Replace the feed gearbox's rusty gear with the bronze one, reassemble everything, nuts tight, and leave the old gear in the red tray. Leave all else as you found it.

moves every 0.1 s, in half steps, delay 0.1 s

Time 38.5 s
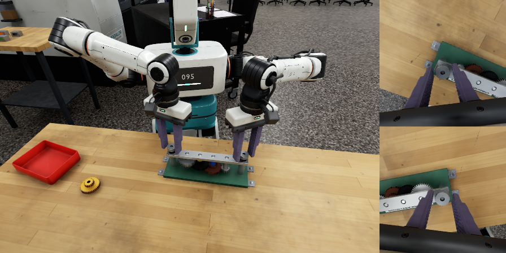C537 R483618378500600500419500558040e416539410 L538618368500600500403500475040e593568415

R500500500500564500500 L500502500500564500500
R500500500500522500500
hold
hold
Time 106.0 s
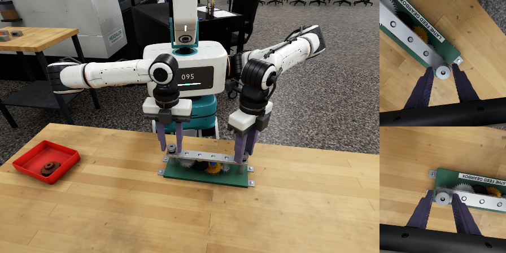C537 R483619378500600499600500496040e411563396 L538618368500600500567499575040e589551422

R500500500502382500500 L500500500498384500500e487474513
R500500500500390500460 L500500500498392500460
R500500500500432500500 L500498500500432500500
L500500500500476500500
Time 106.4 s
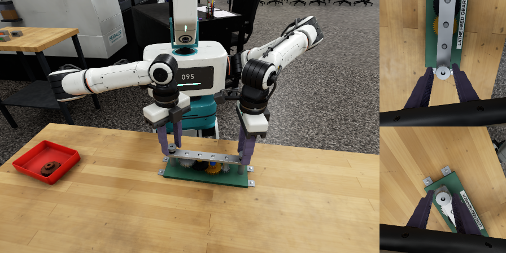C537 R483618378500600500571500571040e411568394 L538618368500600500491500600040e587546425

R500500500500498502500
hold
hold
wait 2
R500500500500550500500e498486506 L500500500500550500500
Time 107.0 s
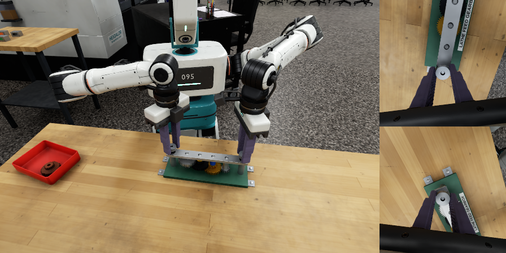C537 R483618378500600500568500573029e412568393 L538619368500600500486500599029e586545425

R500500500500600500500 L500500500500600500500
R500500500500616500500 L500500498500616502500e513522489
R500500500500616500500 L500500498502616500500
R500500500500616500500e499476510 L500500498500618500500
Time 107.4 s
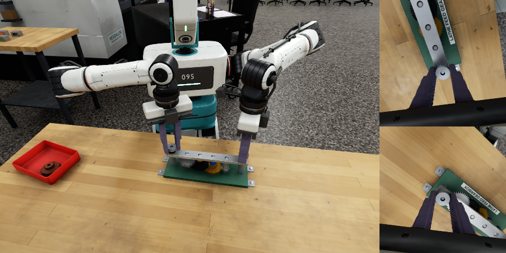C537 R483618378500600500599500512029e411564395 L538619368500600500554500584029e589550423

R500500500500618500500 L500500498500618500500
R500500500500618500500 L500500498500618500500e507520490
R500500500500618500500 L500500498500618500500
R502500500500618500500e503472514 L498500498500616500500
